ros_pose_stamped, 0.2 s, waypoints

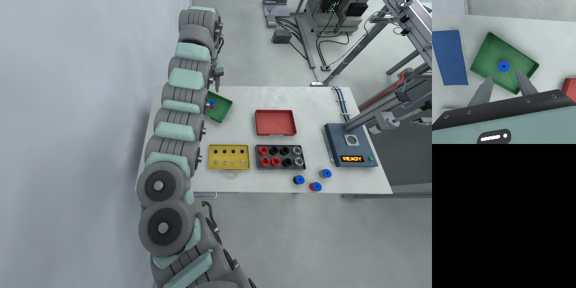R 775 21 935, 0 0 -100, 26 -97 0, 54. Base. Camera 276 -1 1495, 36 0 -93, -1 -100 0
pose: {position: {x: 0.7753, y: 0.0212, z: 0.9350}, orientation: {x: 0.991, y: 0.131, z: 0.001, w: 0.001}}
gripper: {position: 0.0540}
base: {forward: 0.0000, left: 0.0000, turn_left: 0.000}

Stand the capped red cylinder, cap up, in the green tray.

finished: true
